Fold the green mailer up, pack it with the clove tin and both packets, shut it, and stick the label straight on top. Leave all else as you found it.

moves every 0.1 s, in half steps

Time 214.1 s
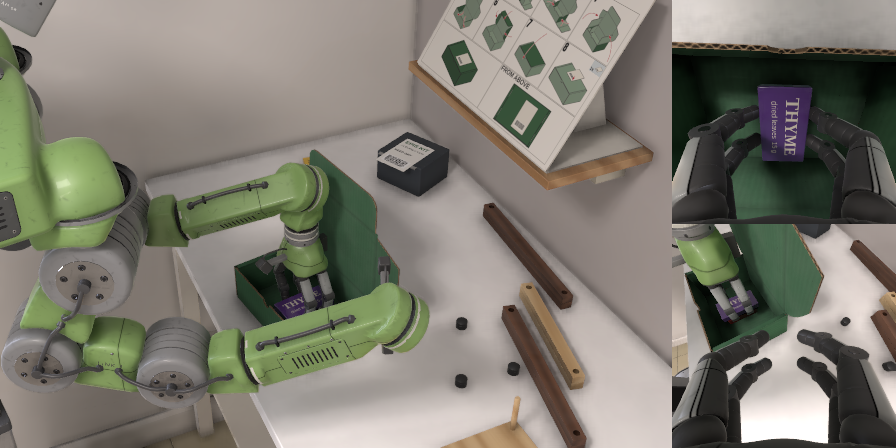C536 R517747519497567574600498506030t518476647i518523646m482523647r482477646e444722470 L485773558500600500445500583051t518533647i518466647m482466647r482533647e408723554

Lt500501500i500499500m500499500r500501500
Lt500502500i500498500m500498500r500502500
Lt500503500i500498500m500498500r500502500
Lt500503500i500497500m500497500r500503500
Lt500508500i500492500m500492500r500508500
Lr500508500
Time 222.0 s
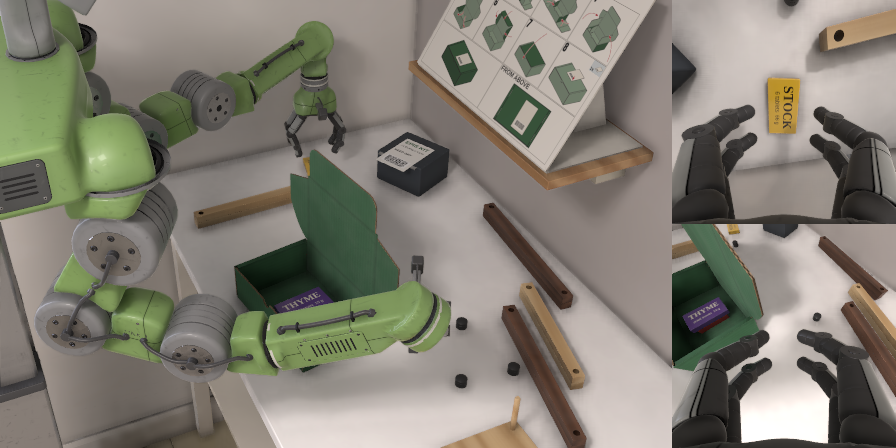C536 R531747520507567574600498492030t518476647i518523646m482523647r482477646e451721481 L488765682500600500402500479066t518541647i518459647m482459647r482540647e436705625

hold
L498498496
hold
hold
hold
L500534496t500498500i500503500m500503500r500497500
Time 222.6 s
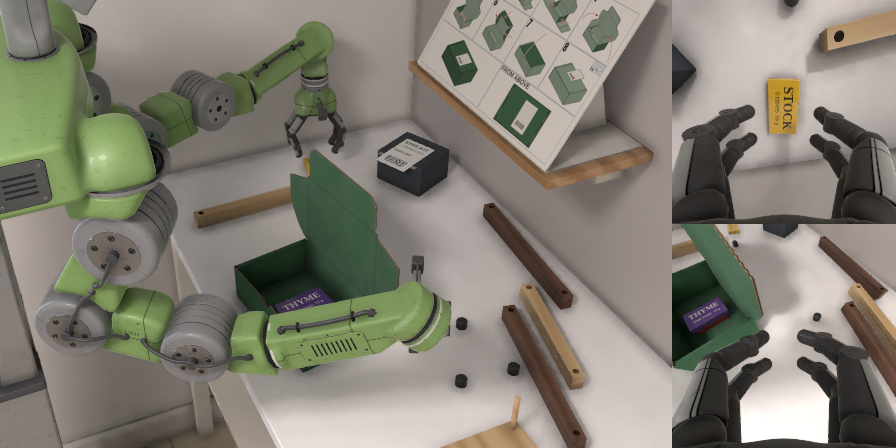C536 R531747520507567574600498492030t518476647i518523646m482523647r482477646e451721481 L488765682500600500402500479066t518541647i518459647m482459647r482540647e436705624

L502566492t500495499i500507499m500507499r500493499
L501570493t500499500i500501500m500501500r500499500
L501544497t500495499i500506499m500506499r500494499
L499520498t500500501i500499500m500499500r500501500
L498506496
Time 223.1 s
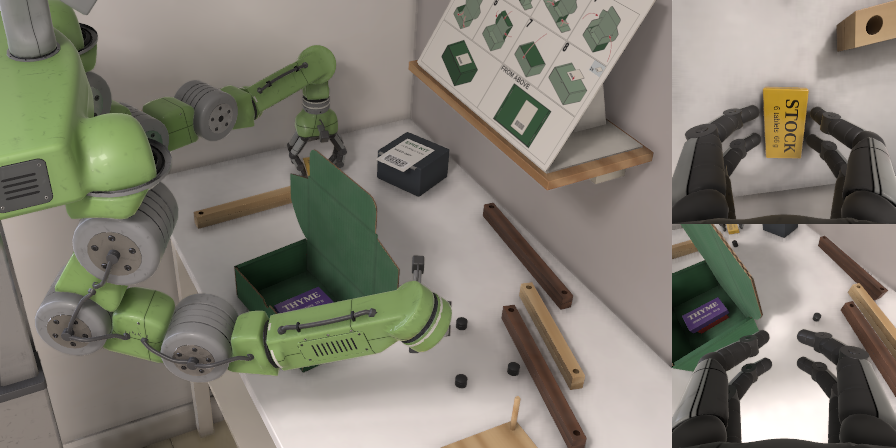C536 R531747520507567573600498492030t518476647i518523646m482523647r482477646e451721481 L488778681500600500402500479055t518536646i518465646m482465646r482535646e436710624

hold
hold
Lt500497499i500503500m500503500r500497500
Lt500494499i500505500m500505500r500495500
hold
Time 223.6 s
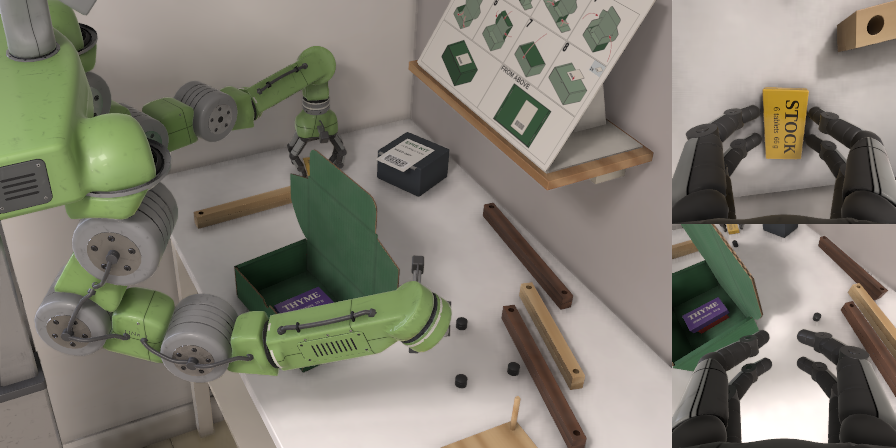C536 R531747520507567574600498492030t518476647i518523646m482523647r482477646e451721481 L488778681500600500402500479052t518534646i518466646m482466646r482534646e436711624

Lt500495500i500505500m500505500r500495500
Lt500496500i500504500m500504500r500496500
Lt500496500i500504500m500505500r500496500
Lt500501500i500499500m500501500r500499500
Lt500497499i500505499m500505499r500495499
Lt500496499i500507499m500506499r500493499
Lt500495499
Lr500494499
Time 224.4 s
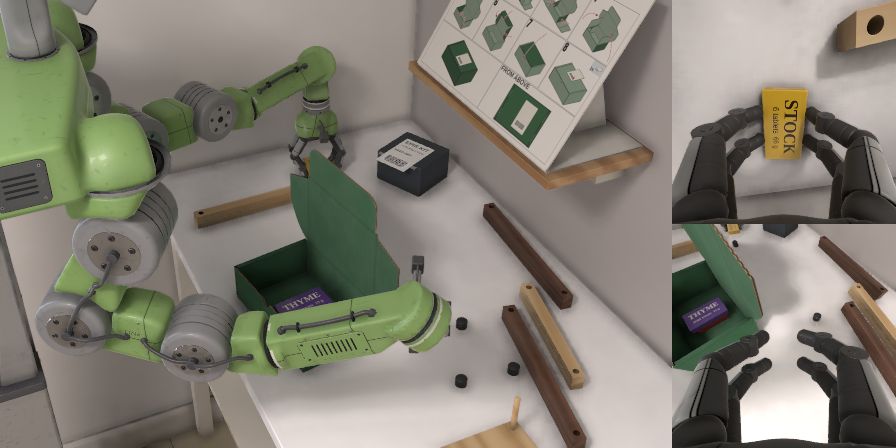C536 R531747520507567574600498492030t518476647i518523646m482523647r482477646e451721481 L488778681500600500402500479044t518530646i518470646m482470646r482530646e436711624

Lm500506499
hold
L497492499
L497464499
L499438494
L507434476502510499500
L517450450500522500500
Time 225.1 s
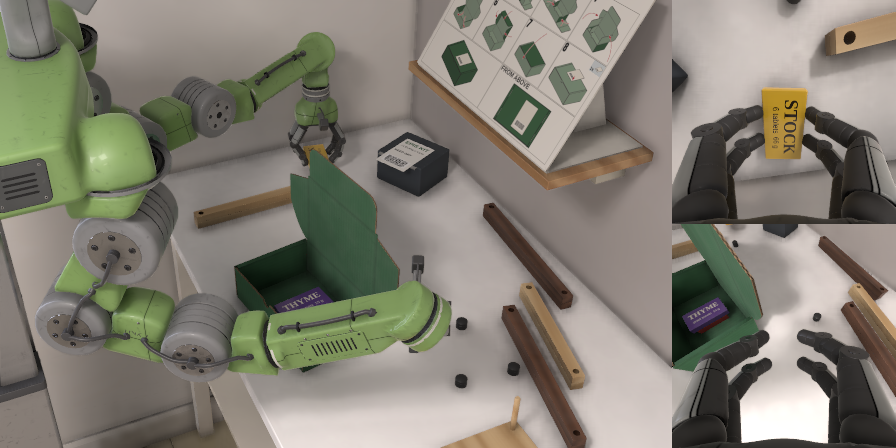C536 R531747520507567573600498492030t518476647i518523646m482523647r482477646e451721481 L489769680500600500402500482044t518530646i518470646m482470646r482530646e436708622

L528468429500532500500
L535480416498538501500
L537486408498542501500
L534486414500540500500
L520490444500526500500
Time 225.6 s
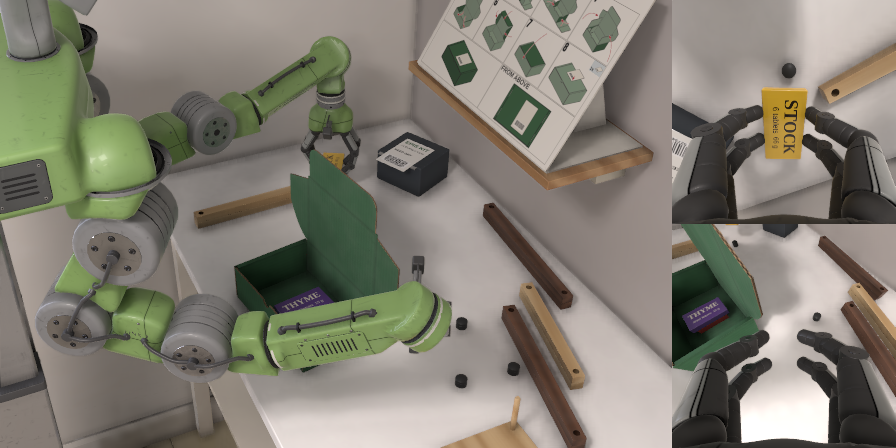C536 R531747520507567573600498492030t518476647i518523646m482523647r482477646e451721481 L498764659500600501401500515044t518530646i518470646m482470646r482530646e437710611

hold
L499498498498502501500
hold
hold
hold
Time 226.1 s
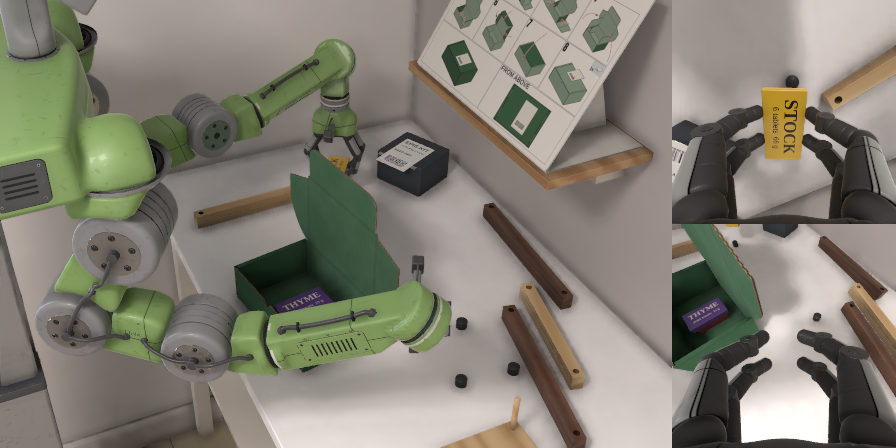C536 R531747520507567573600498492030t518476647i518523646m482523647r482477646e451721481 L499763657500600500402500519044t518530646i518470646m482470646r482530646e438710610

hold
B497499501
B489495505
B476489510
B463483516
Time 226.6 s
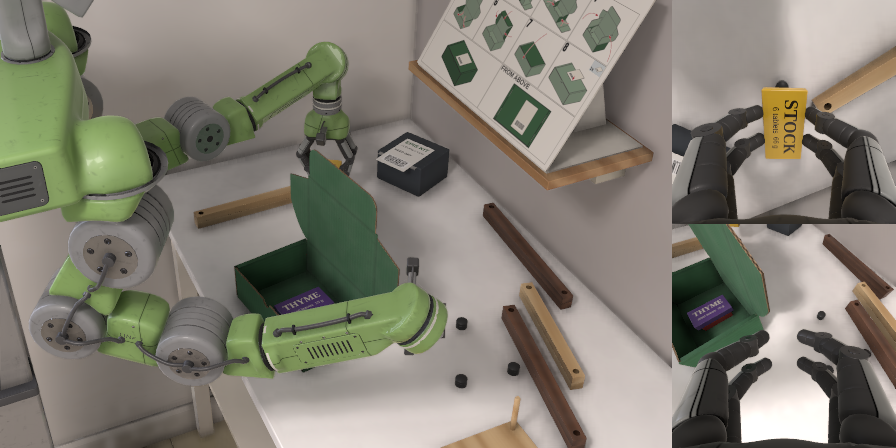C536 R527748518505568573600499494030t518476647i518523646m482523647r482477646e448721478 L492764654499600499402500517044t518530646i518470646m482470646r482530646e433710606

B452479520
B446476523
B442474524
B442473525
B444475524
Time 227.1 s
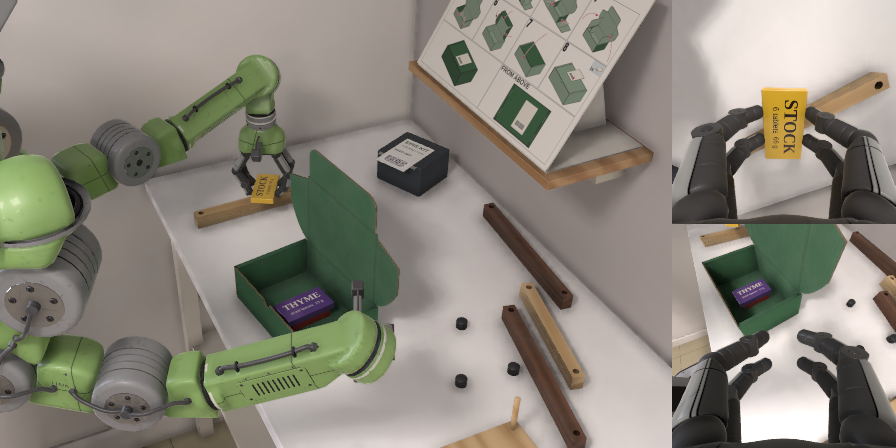C536 R505747504500567574600498502030t518476647i518523646m482523647r482477646e432721459 L459763637500600500400500509044t518530646i518470646m482470646r482530646e407710586

B451478521
B460482517
B471487513
B483492508
hold
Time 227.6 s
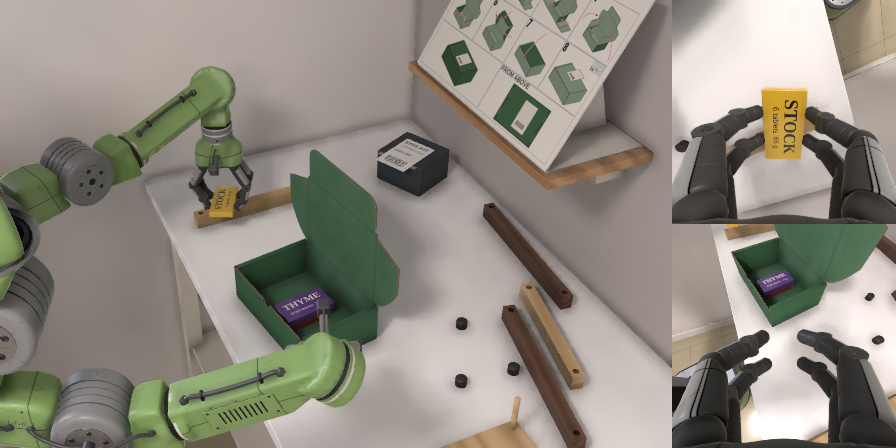C536 R494747495496567574600498507030t518476647i518523646m482523647r482477646e423722445 L442762625500600500400500504044t518530646i518470646m482470646r482530646e390710571

hold
hold
hold
hold
hold
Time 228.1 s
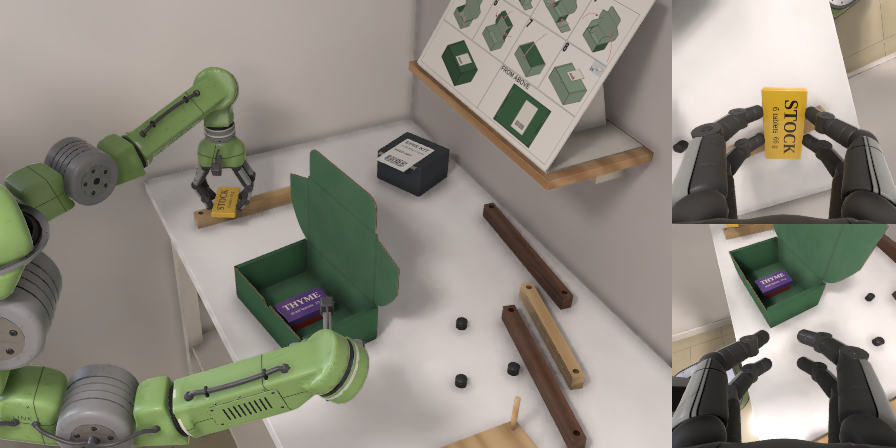C536 R495747496496567574600498507030t518476647i518523646m482523647r482477646e422721445 L443763627500600500400500504044t518530646i518470646m482470646r482530646e390710571

hold
hold
hold
hold
L500470466500510500500
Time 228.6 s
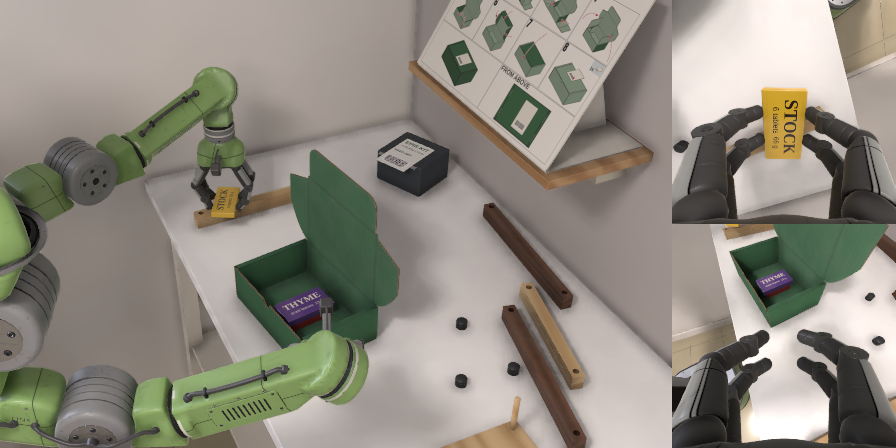C536 R495747496496567574600498507030t518476647i518523646m482523647r482477646e422721445 L443763626500600500400500504044t518530646i518470646m482470646r482530646e390710571

L502444431500520500500
L508436408500528500500
L511450401500530500500
L519472399498532501500
L525490398498534501500
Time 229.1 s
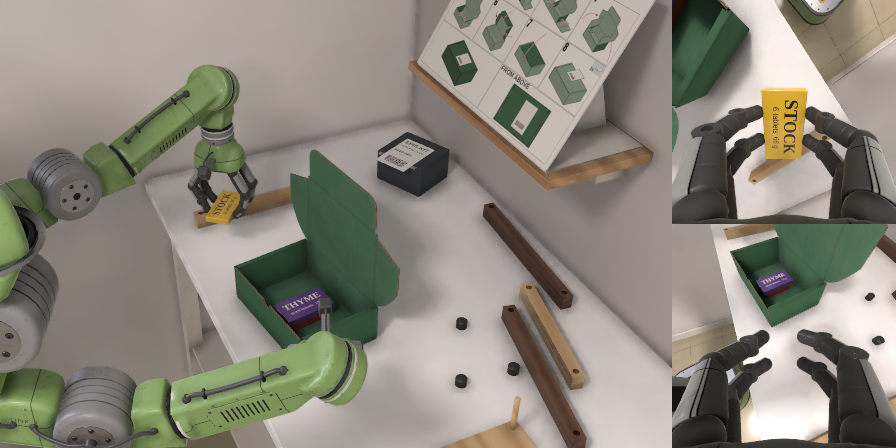C536 R495747496496567574600498507030t518476647i518523646m482523647r482477646e422721445 L446751603500600501405500530044t518530646i518470646m482470646r482530646e387708558

L533500396498536501500
L540500400498536501500
L549498404498536501500
Re502498499 L556498409498536501500e532504471
L567498417500536500500
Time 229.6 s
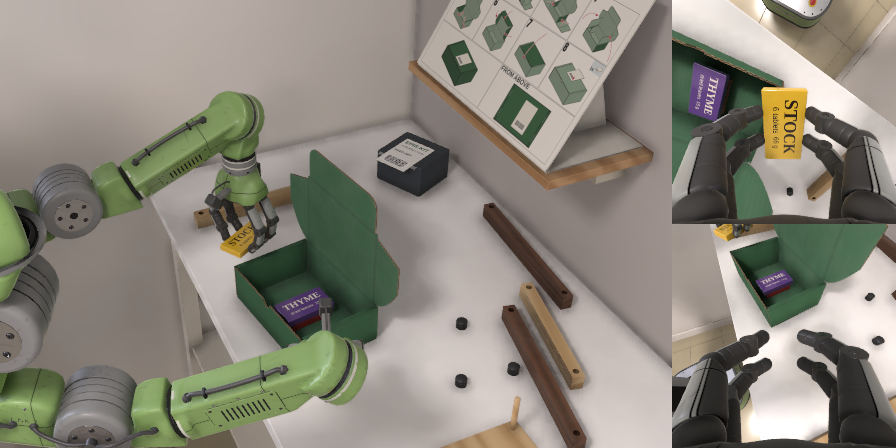C536 R495747496496567574600498507030t518476647i518523646m482523647r482477646e422721445 L459752578500600500419499559044t518530646i518470646m482470646r482530646e390709547

L573500425499536498500
L577502432499534498500
L579510435499534498500
L581518439499532498500
L576524446499530498500
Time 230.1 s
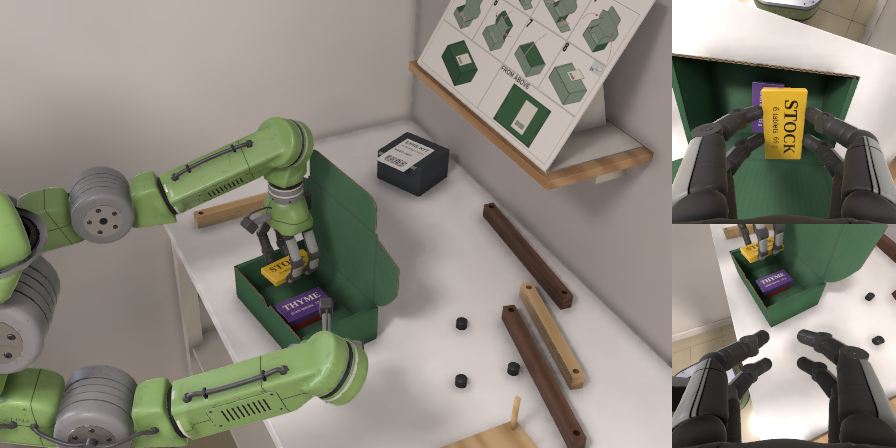C536 R495747496496567574600498507030t518476647i518523646m482523647r482477646e422721445 L480755561499600500440500580044t518530646i518470646m482470646r482530646e405707542

L548516468499518498500
L517506489
hold
hold
hold
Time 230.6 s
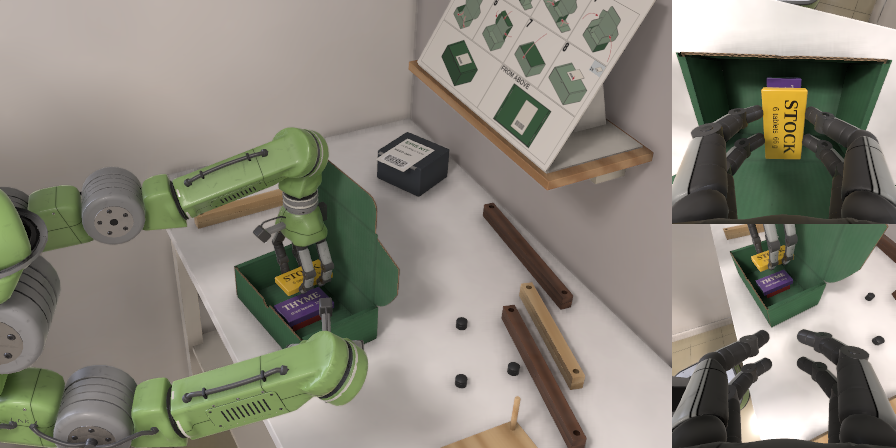C536 R495747496496567574600498507030t518476647i518523646m482523647r482477646e422721445 L484756558500600500445500583044t518530646i518470646m482470646r482530646e410707541

hold
hold
L496500502
hold
hold
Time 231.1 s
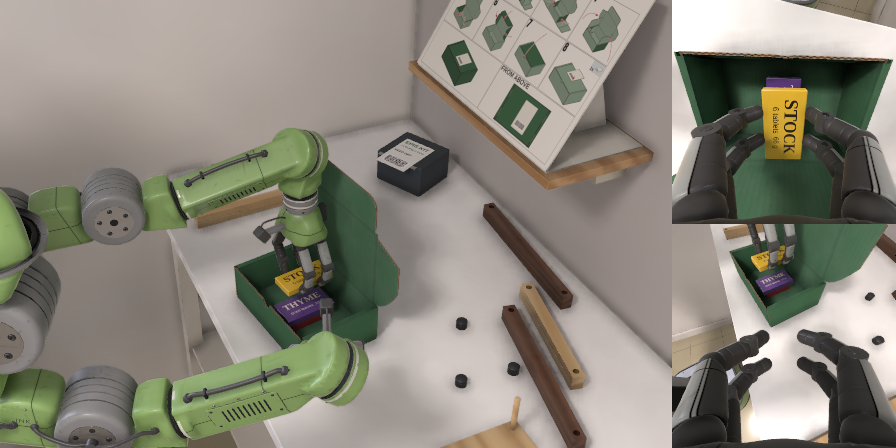C536 R495747496496567574600498507030t518476647i518523646m482523647r482477646e422721445 L484757558500600500445500583044t518530646i518470646m482470646r482530646e410707541

hold
L497524499500502500500
L496550497
L496558497
L497546499
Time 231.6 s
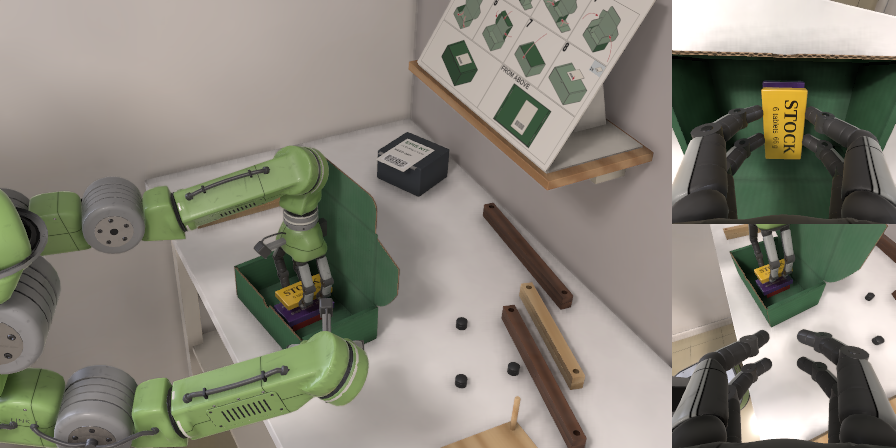C536 R495747496496567574600498507030t518476647i518523646m482523647r482477646e422721445 L484766558500600500445500584044t518530646i518470646m482470646r482530646e409711541

L497534499
L497524499t500498500i500505499m500504499r500496499
L496512500t500499500i500502500m500502500r500498500
Lt500501500i500499500m500499500r500501500
Lt500501500i500498500m500498500r500501500
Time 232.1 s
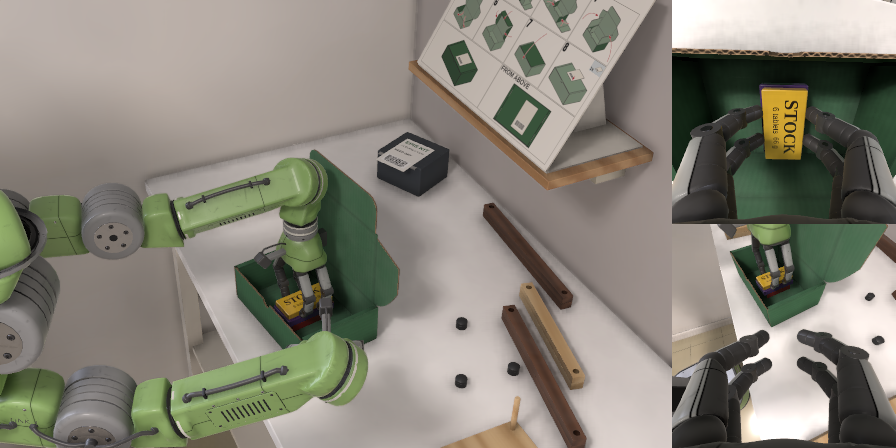C536 R495747496496567574600498507030t518476647i518523646m482523647r482477646e422721445 L484770558500600500445500584046t518531646i518469646m482469646r482531646e409714541

Lt500502500i500498500m500498500r500502500
Lt500503500i500497500m500497500r500503500
Lt500506500i500495500m500495500r500506500
Lt500508500i500492500m500492500r500508500
hold
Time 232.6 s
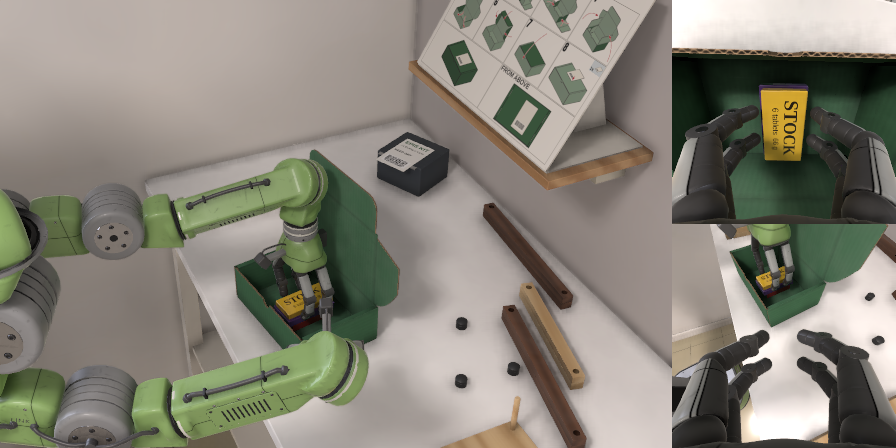C536 R495747496496567574600498507030t518476647i518523646m482523647r482477646e422721445 L484770558500600500445500584060t518538646i518462647m482462646r482537646e409714541

hold
Lr500502500
hold
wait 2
R513474529504490503500t500499499i500502500m500502499r500498500 L498488501
R531450558508482502500 L498478501
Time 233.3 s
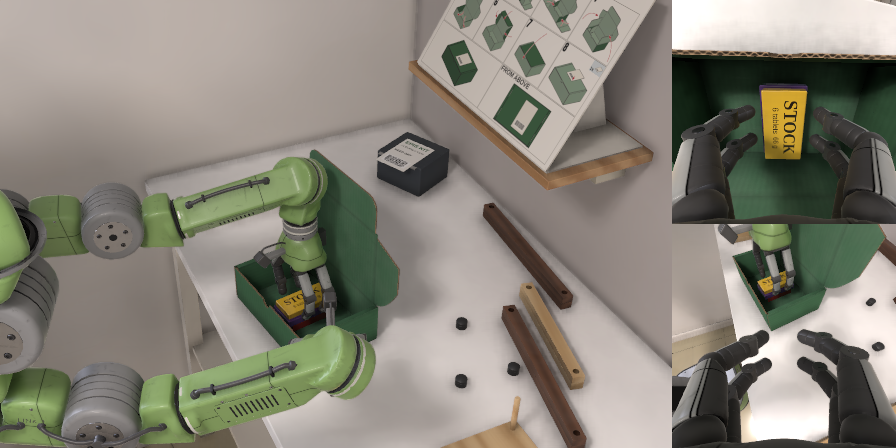C536 R497744500492566575599499512031t518476646i518523646m482524646r482476646e425720446 L484769558500600500445500584065t518540646i518460646m482460646r482540646e409714541

R541436573509478504500t500499500m500502500 L500470500
R541438573509476504500 L498466501
R540436572509476504500 L496454500
R538436572510478502500 L494444501500496500500t500497500i500503500m500503500r500497500
R537436573510478502500 L484444504494480501500t500492500i500508500m500508500r500492500e500472509
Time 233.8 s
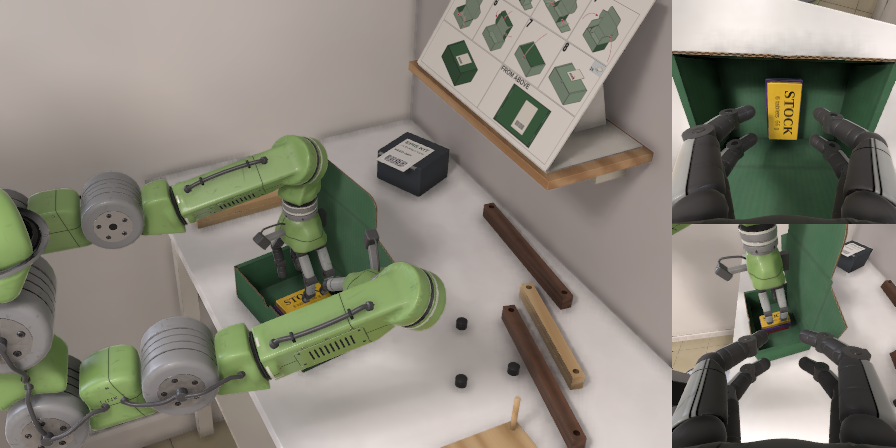C536 R508728519473559576595501533033t518475647i518525646m482526647r482475646e448708454 L484758558500600500443501582062t518539646i518461646m482461646r482539646e409709541

R537436573511478503500e591458544 L472450508488460504500t500488500i500512500m500512500r500488500
R538438572509478504500e594460550 L464466512484446504500t500488500i500512500m500512500r500488500
R538442572509480504500e587450549 L459482513484440504500t500488500i500512500m500512500r500488500e489486513
R535442565510482502500e576440546 L461490512484442504500t500498500i500503500m500503500r500497500
R530450557507484501500e568442543 L464496510484448504500t500496499i500507499m500507499r500493499
